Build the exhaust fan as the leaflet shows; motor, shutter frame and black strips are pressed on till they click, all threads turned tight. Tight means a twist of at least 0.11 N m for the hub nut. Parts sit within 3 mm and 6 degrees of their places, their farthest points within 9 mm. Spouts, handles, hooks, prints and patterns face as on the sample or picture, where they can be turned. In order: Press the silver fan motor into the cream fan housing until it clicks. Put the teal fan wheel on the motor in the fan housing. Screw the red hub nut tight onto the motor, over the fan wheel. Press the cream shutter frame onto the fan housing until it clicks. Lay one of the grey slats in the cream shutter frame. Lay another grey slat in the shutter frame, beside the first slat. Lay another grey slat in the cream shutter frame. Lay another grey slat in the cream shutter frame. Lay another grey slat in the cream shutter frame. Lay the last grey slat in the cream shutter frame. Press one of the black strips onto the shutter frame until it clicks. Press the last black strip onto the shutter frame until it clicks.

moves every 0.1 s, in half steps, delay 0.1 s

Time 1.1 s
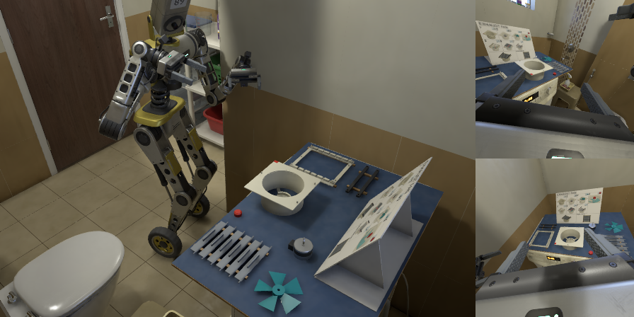C535 R463635568590531470469498405110e383677557 L502675627503510401400501497110e466725711

hold
B500500497
B500500489
B500500478
R498500499 B500500468
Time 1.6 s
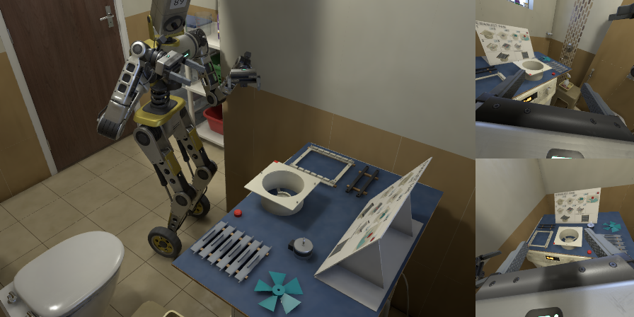C535 R462635567590531469468498405110e381677558 L502675626501510400400501499110e466725710

L498500499 B500500458
R498500499 B500500449
B500500441
R498500499 L498500499 B500500434
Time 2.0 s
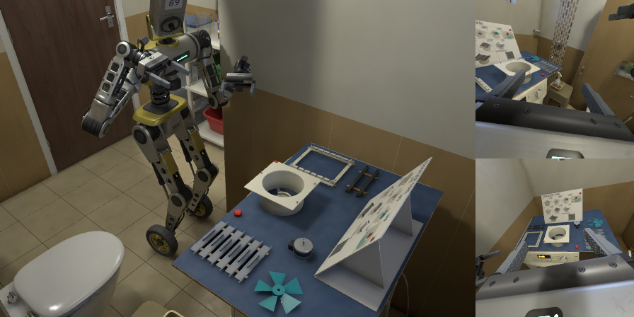C535 R444635561585531456455498411110e366678562 L492675613487510401401501513110e469725703

B500500428
B500500425
B500500423
B500500422
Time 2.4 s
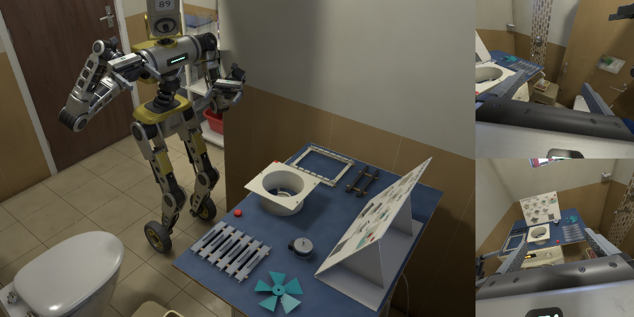C535 R419635556575531441439498421110e341678574 L477675598468510406405501532110e472725689

B500500422
B500500424
B500500428
B500500433
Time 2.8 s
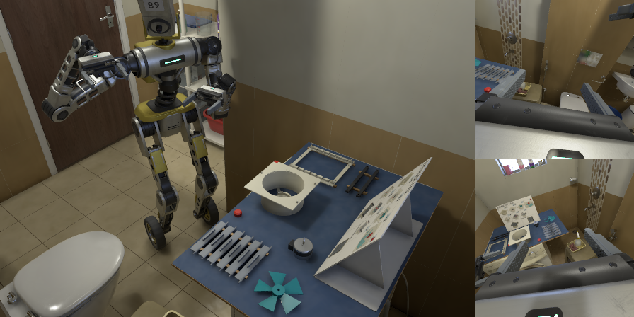C535 R386635558557531423420498440110e317678593 L452675583445510417417501556110e471725674

B500500440
B500500448
B500500456
B500500465
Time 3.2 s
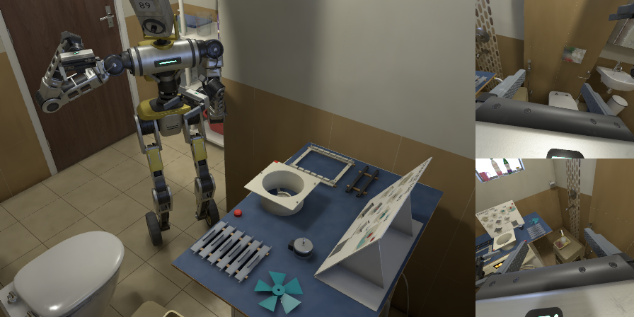C535 R366635563544531415411498454110e302678612 L436675577432510427427501568110e469725663

B500500476
R503500499 L503500499 B500500487
B502500496
R503500499 B509500501
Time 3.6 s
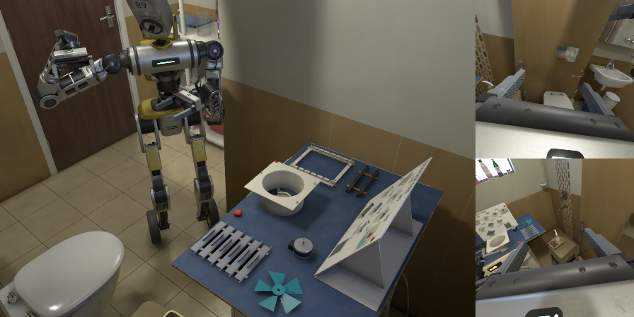C535 R357635567537531412408498461110e297678621 L427675576426510433433501574110e467725658

B520500501
B531500500
B541500500
L501500498 B549500501
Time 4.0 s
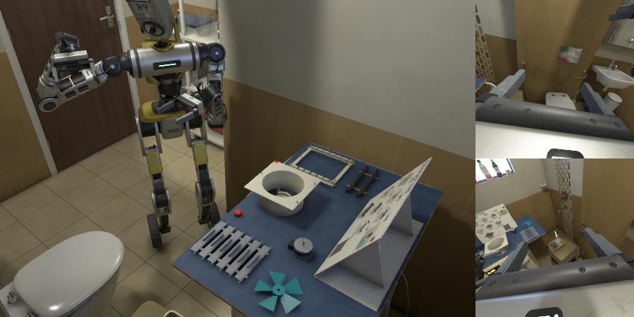C535 R360635560537531412408498461110e299677613 L430675568427510433432501574110e469725651

B556500501
B561500500
B565500500
B566500501
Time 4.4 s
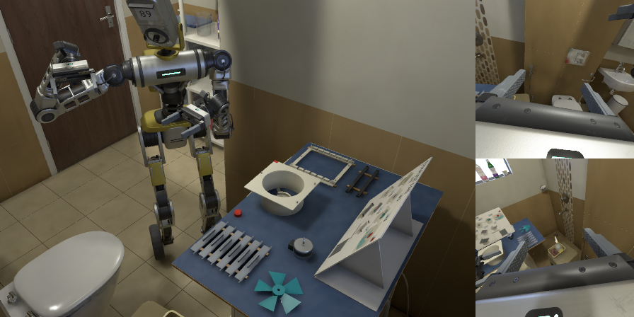C535 R369635533537531412408498461110e307677590 L439675542427510433432501574110e477725628

B566500501
B563500501
B559500500
B553500500
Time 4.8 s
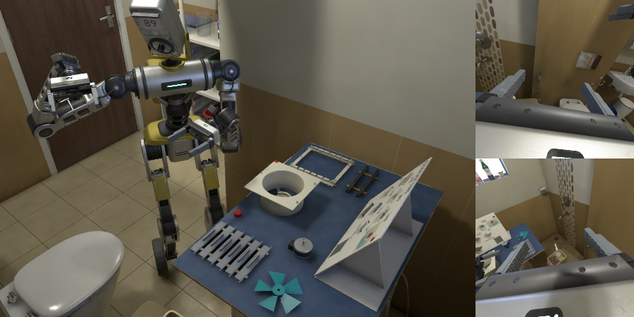C535 R377635509537531412408498460110e316677563 L447675518427510432432501574110e486725601

B546500501
B537500501
B527500500
B516500500
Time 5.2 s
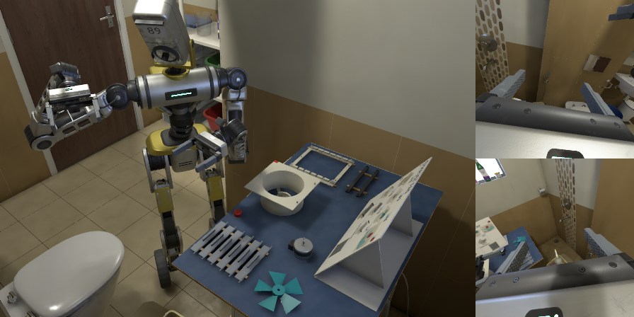C535 R384635487537531413408498460110e323677543 L455675497427510432432501573110e493725581

hold
B500500506
B499500516
B500500527
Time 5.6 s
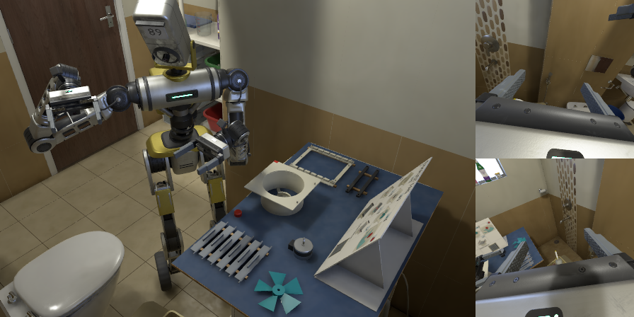C535 R386635485538531413409498460110e324677538 L456675495427510432432501573110e494725578

L503502499 B501500537
R503500499 B501500546
B501500554
B500500561
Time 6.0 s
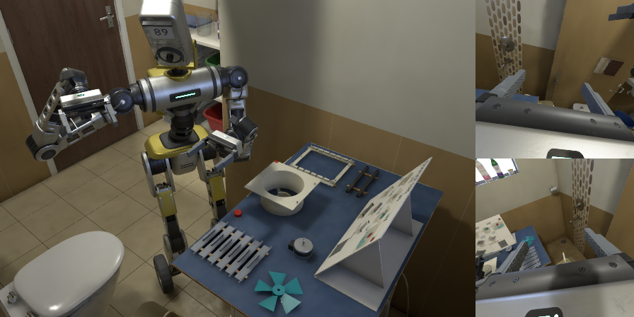C535 R401635480549531418414498448110e332677527 L470675498437510423423501564110e497725584

B500500568
L502500501 B500500573
B500500576
B500500578
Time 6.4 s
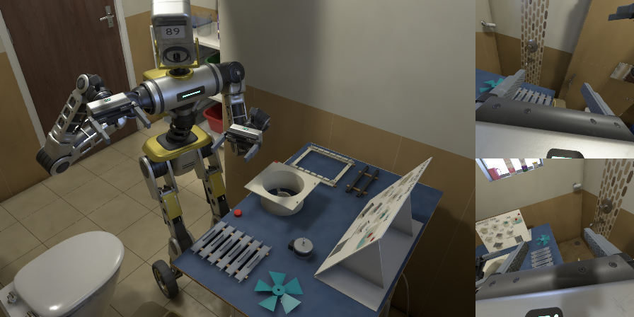C535 R428635475565531430427498431110e349677507 L491675508454510412411501546110e499725597

B500500579
B500500578
R502500501 B500500576
B500500572
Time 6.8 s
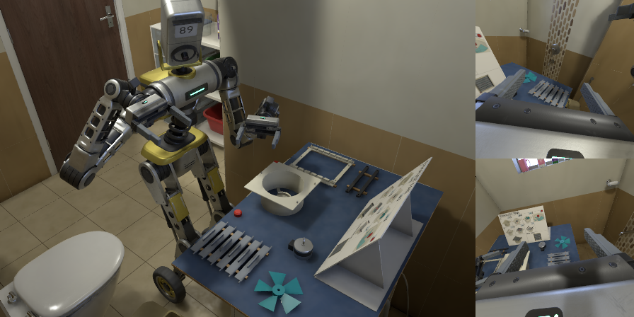C535 R458635477580531448446498416110e374677489 L512675524477510403403501524110e498725612

B500500567
R498500499 B500500560
B500500553
B500500545
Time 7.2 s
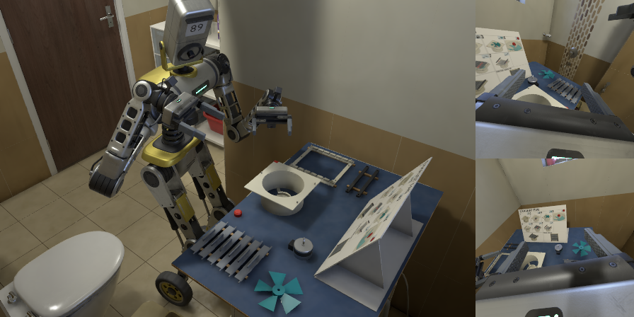C535 R483635483588531464463498407110e399677479 L526675540496510401400501504110e495725625

B500500535
R498500499 L499498497 B500500525
B500500515
R497500498 L499500497
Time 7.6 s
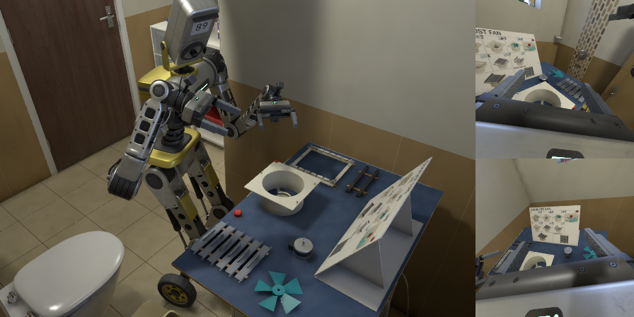C535 R494635489591531473473498404110e413677475 L532675549506510401400501494110e492725631

hold
L498500499
hold
hold
hold
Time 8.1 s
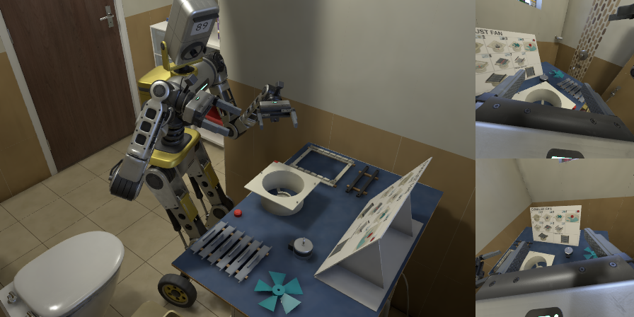C535 R494635489591531474473498404110e415678475 L532675549506510401400501494110e492725632

Re510506499
Re529514499
Re545518499
Re549518500
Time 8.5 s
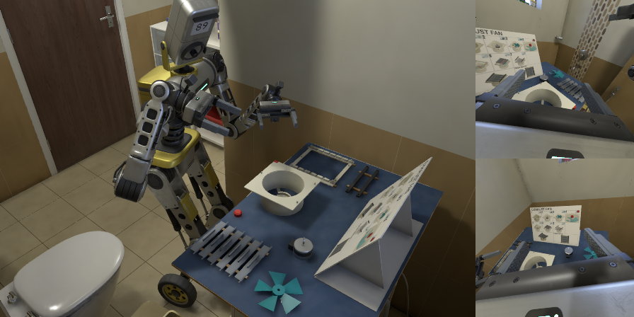C535 R494635489591531474473498404110e417679475 L531675549506510401400501494110e492725632

Re553520502
Re555516505
Re548512506
hold
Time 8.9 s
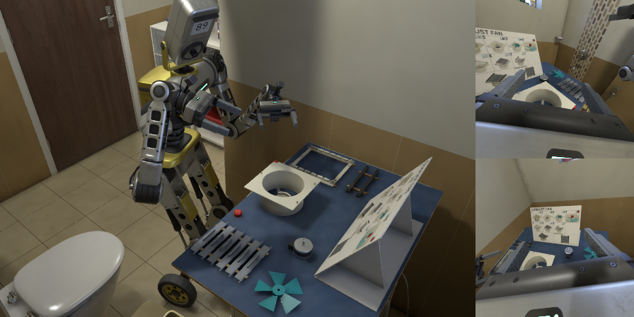C535 R494635489592531474473498404110e429683476 L532675549506510401400501494110e492725632

hold
hold
R515522490503502507468e478502501
R534546483506506513500e453500500
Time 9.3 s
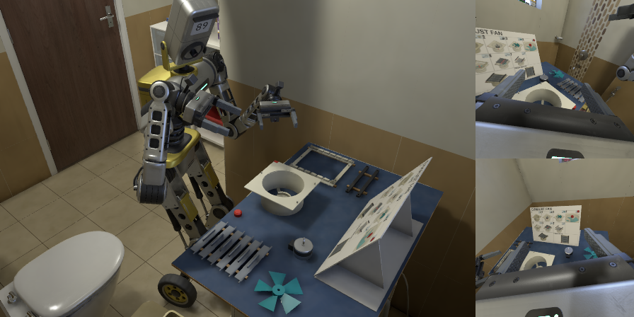C535 R495635488591531474473498404109e432684476 L531675549506510401400501494110e492725632

R547564477510508518500e452496499
R552574473511510521500
R555578470511510521500
R557578471511510521500
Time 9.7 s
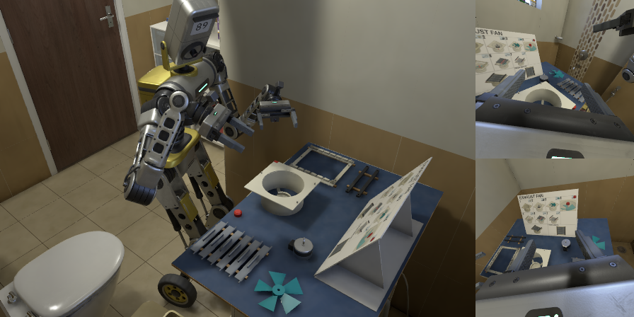C535 R505650483584546471467501406078e424683476 L531675549506510401400501494110e492725632

R556580473513512522500
R554578472512512523500
R557578471512510523500e544508501
R556578473513510522500e554520507
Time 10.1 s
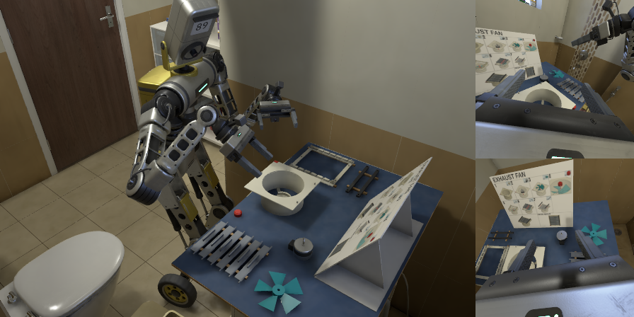C535 R517667477572562469459502409078e427682475 L531675549507510401400501494110e492725632

R556578473511510521500
R556576473511510521500
R556576473513510522500
R556576473512510523500
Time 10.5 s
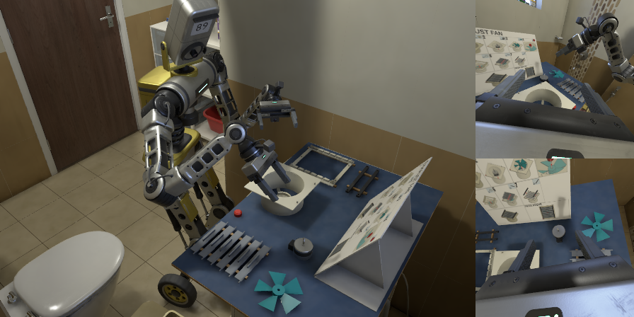C535 R528683471560574470452503412078e439686477 L531675549507510401400501494110e492725631

R553576474511510521500
R552578476509510520500
R548582478509510520500
R545582480508508517500
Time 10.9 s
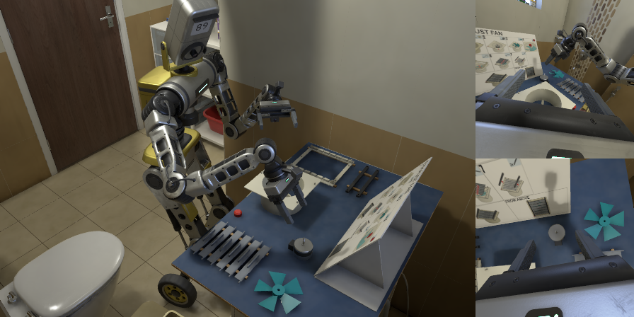C535 R541702465542586473444501417078e452688482 L531675549507510401400501494110e492725631

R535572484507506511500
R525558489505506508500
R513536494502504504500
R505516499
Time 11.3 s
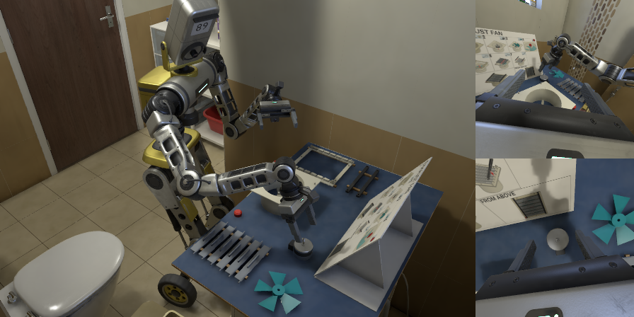C535 R548717462533591475440500420078e461689486 L532675549507510401400501494110e492725631

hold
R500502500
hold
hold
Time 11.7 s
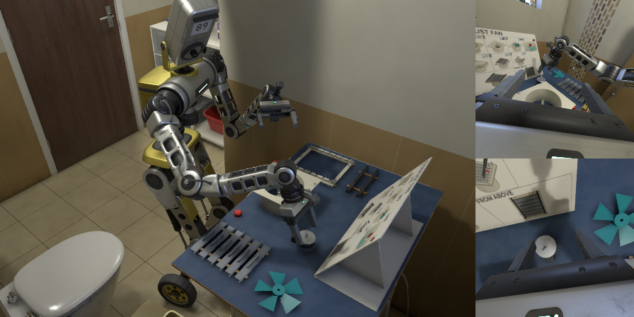C535 R548718462533591475440500420078e462689487 L532675549506510401400501494110e492725631

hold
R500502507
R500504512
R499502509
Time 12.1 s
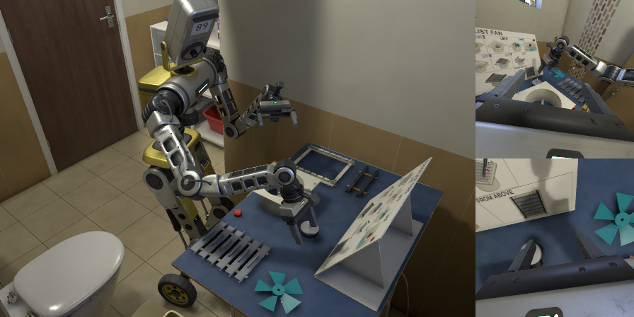C535 R548719462533591475440500420078e462689487 L532675549506510401400501494110e492725631

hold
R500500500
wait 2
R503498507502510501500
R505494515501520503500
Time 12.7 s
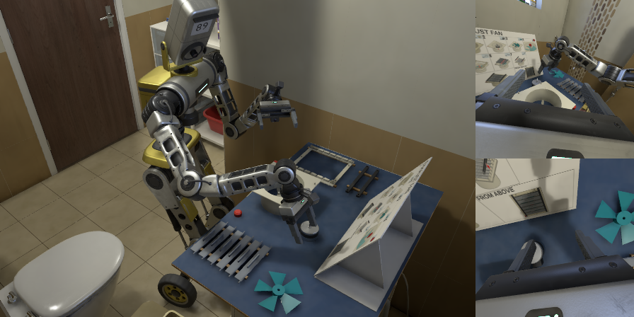C535 R548719463533591475439500420078e462690487 L531675549506510401400501494110e492725631

R509492520499528502500
R510494522500532500500e522492511
R507496523500536500500e522484506
R507496523500536500500e524482507
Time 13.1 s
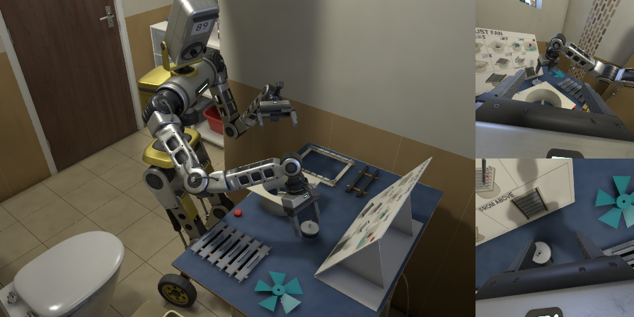C535 R550718468526591469424500436078e466689489 L532675549506510401400501494110e492725631

R509498524500536500500e527482509
R509500524500534500500e529484513
R508502526500534500500e531482514
R508502526500536500500e530480516
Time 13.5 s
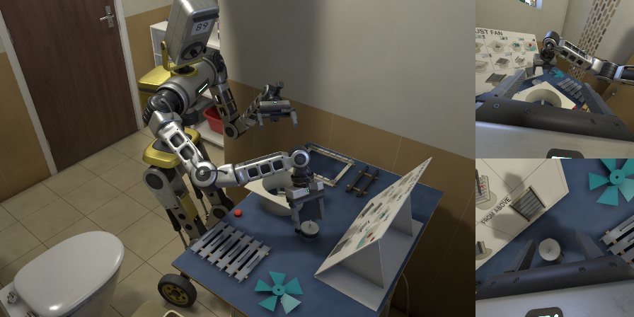C535 R551717472518591464411500455078e472685492 L532675549506510401400501494110e492725632

R509504524500536500500e531482519
R509506524500534500500e532482520
R508508521502530501500e527478517
R506506518500522500500e521482512
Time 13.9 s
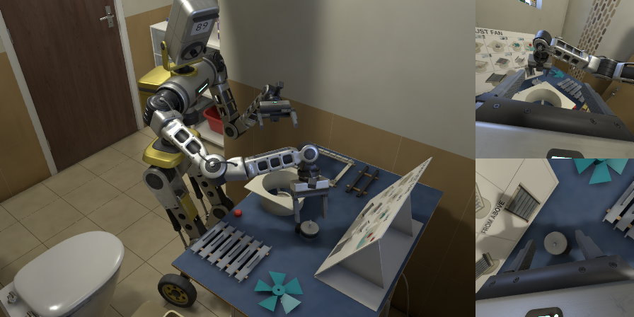C535 R553718478506591460401500484078e478681496 L532675549506510401400501494110e492725632

R501502510500512500500e510490506
hold
hold
hold
hold
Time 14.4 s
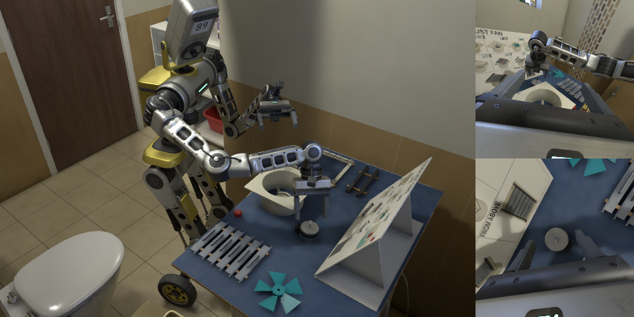C535 R554719480503591460400499492078e481678497 L531675549506510401400501494110e492725632

R501524498e499500497
R501548498500502500500e498504499
R499556497
R500552500
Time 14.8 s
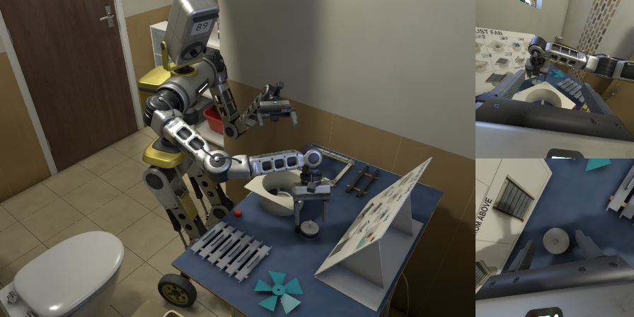C535 R554724480502591460400499492078e481679497 L532675549506510401400501494110e492725632

R500540500
R500526500498502499500
R500512500
hold
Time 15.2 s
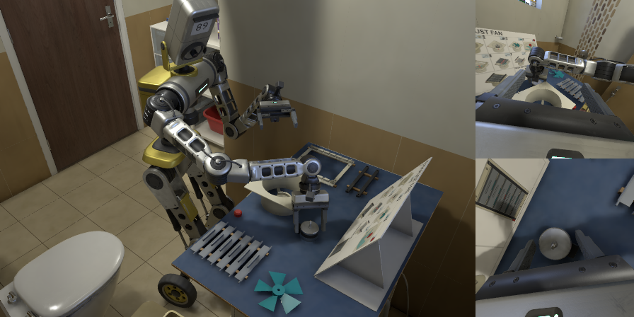C535 R554733480502591459400500493078e480682498 L532675549506510401400501494110e492725632

hold
R500500500500500500460
R500500500500500500460
R500500500500500500460
R500500500500500500490
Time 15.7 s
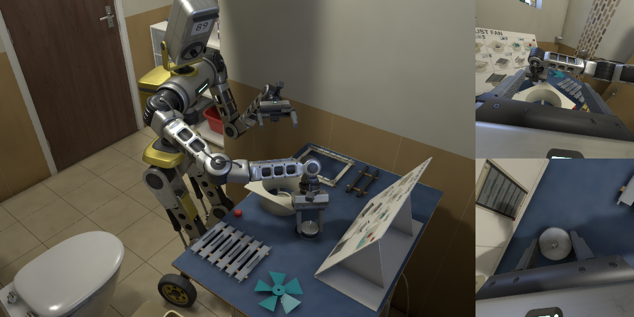C535 R554733480502591459400500493059e480682498 L532675549506510401400501494110e492725632

R500494500501498498490
R500470500501498498490
R500438500500498500500
R501408503500496500500
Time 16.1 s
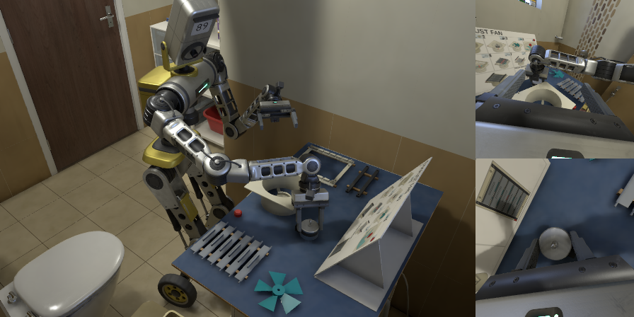C535 R554730480503591460400500492059e480682498 L532675549506510401400501494110e492725632

R500394504500494500500
R497390510500490500500e501446482
R493400519500486500500e497450482
R485432540500478500500e486472480
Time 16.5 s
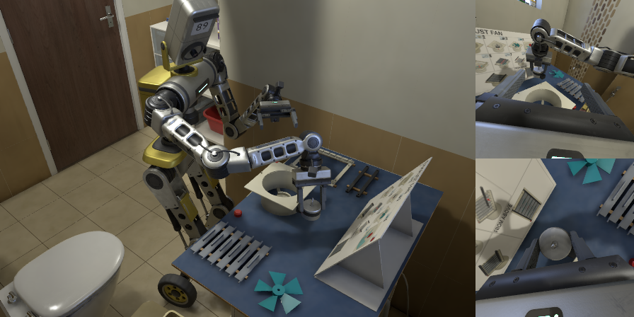C535 R553707481506591460401500486059e480672494 L532675549506510401400501494110e492725632

R476468558500468500500e476484474
R472492569500464500500e473492474
R471500571500464500500
R472504574500464500500e480496483
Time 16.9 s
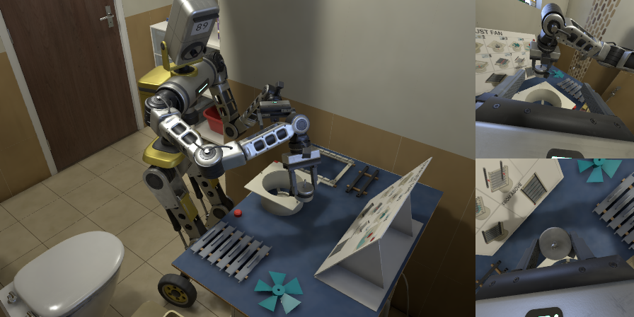C535 R548701494515591462407500463059e476668489 L532675549506510401400501494110e492725632

R472504574500464500500e483492485
R472504574502464501500
R472506574501462503500
R472510574500462500500
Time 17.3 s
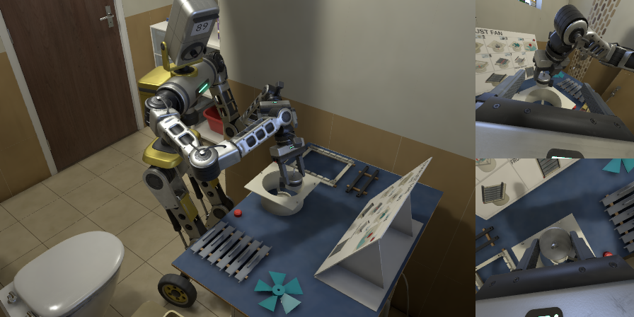C535 R543702508524591467419500442059e472668486 L532675549506510401400501494110e492725631

R473520568500466500500
R480552549500474500500
R490582529500484500500
R495584511502492501500
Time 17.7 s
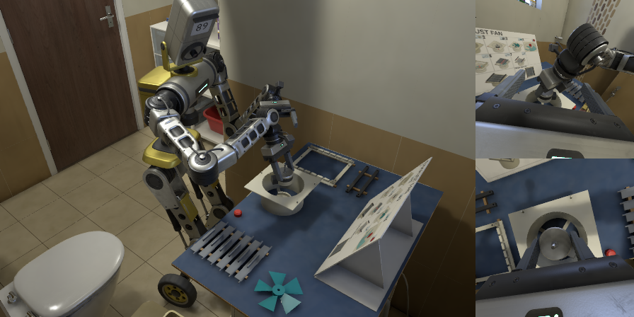C535 R537708522531591473436500424059e471672486 L531675549506510401400501494110e492725631

R498568503502496501500
R498542499500498500500
R498518499
R500502500
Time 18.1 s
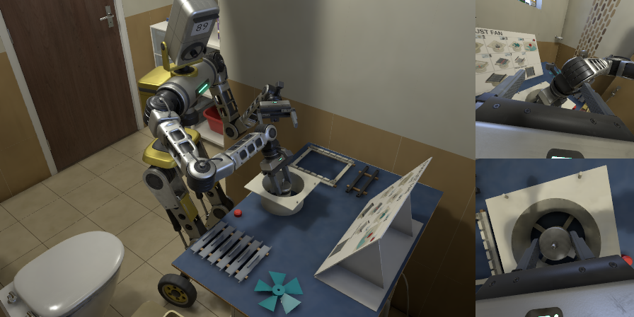C535 R537724523532592475439500421059e468679486 L532675549506510401400501494110e492725631

hold
R499498502
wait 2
R501512503498506499500
R501526503498510499500
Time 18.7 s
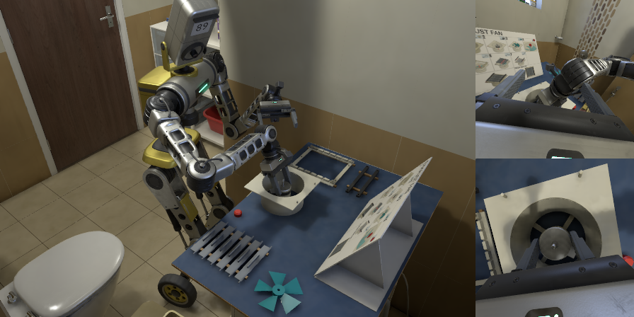C535 R537725523532592475439500421059e468679486 L532675549506510401400501494110e492725631

R500526500
R500518500
R500516500500502500500
R499520502
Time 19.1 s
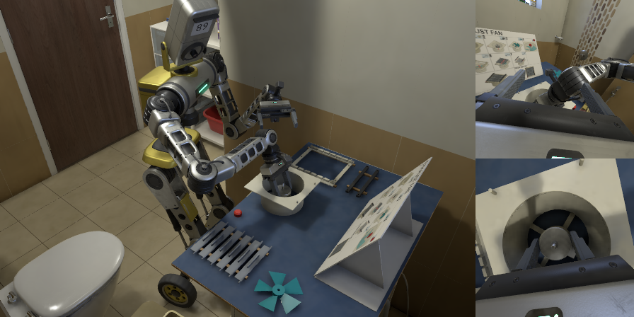C535 R537730523531591473435500424059e469681487 L532675549506510401400501494110e492725631

R499530502
R497540501
R495548501
R493554503
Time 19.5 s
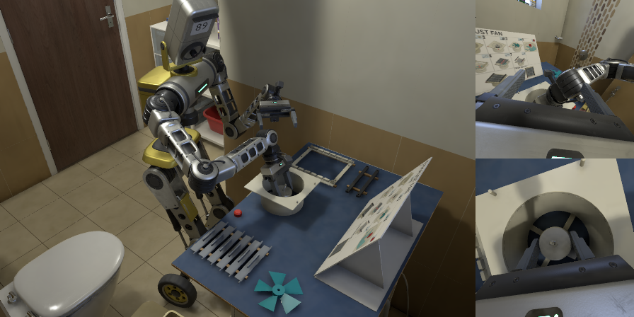C535 R538730523531590471435498424059e469682488 L531675549506510401400501494110e492725631

R490554505
R489550507
R489538507
R489524507
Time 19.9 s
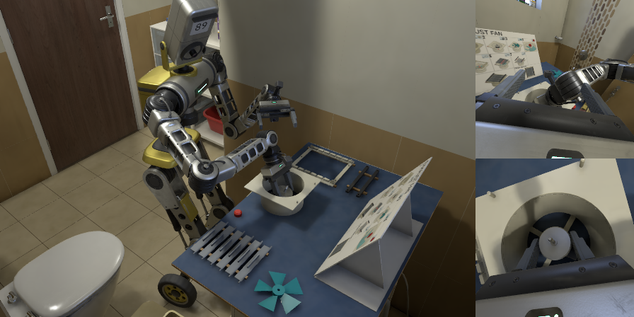C535 R538731523532589469434498425059e470682489 L531675549506510401400501494110e492725632

R489512507
R489504507
hold
R495502504
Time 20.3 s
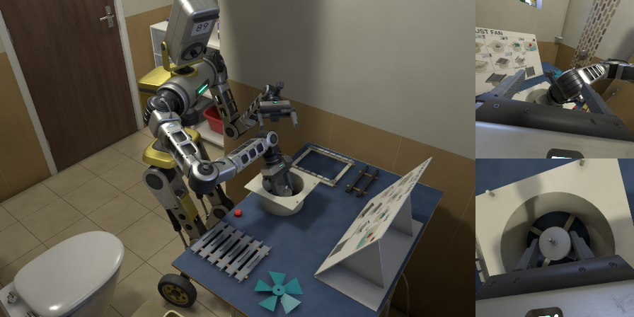C535 R537731523531591471435498424059e469682488 L532675549506510401400501494110e492725631

hold
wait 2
R496490502
R496478502
R499466502
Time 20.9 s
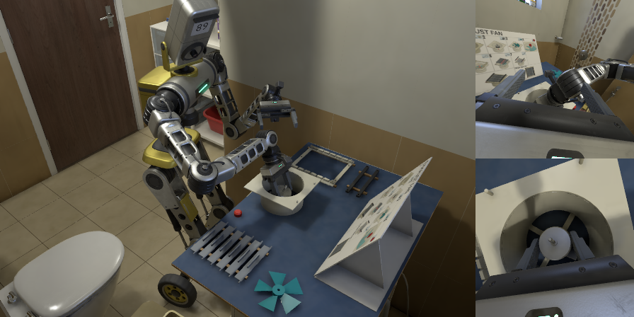C535 R537731523531591472435499424059e469682488 L532675549506510401400501494110e492725631

R499468502
R500480500
hold
hold
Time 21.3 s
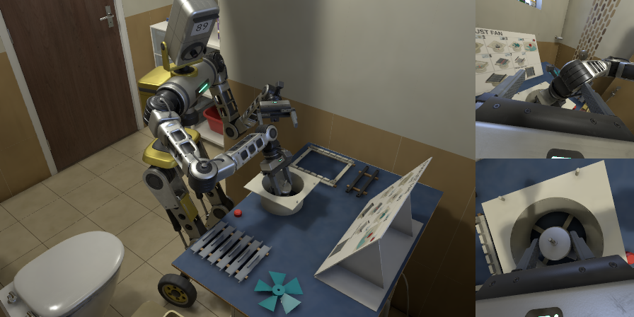C535 R537725524531591473435500424059e469680487 L532675549506510401400501494110e492725631

hold
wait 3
R499498502498498499500
hold
hold
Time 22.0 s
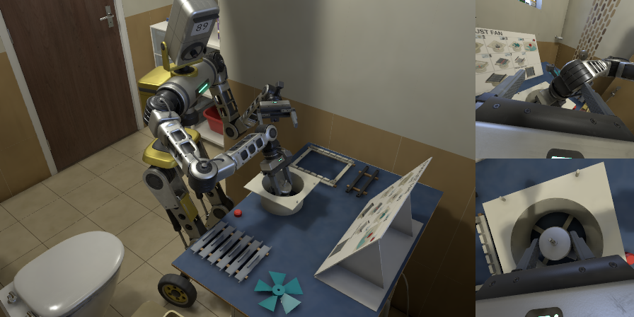C535 R537725524531591473435499424059e469680487 L532675549506510401400501494110e492725631

R500498500
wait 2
L513500517
R500492500 L528500535
R499470502 L539500552
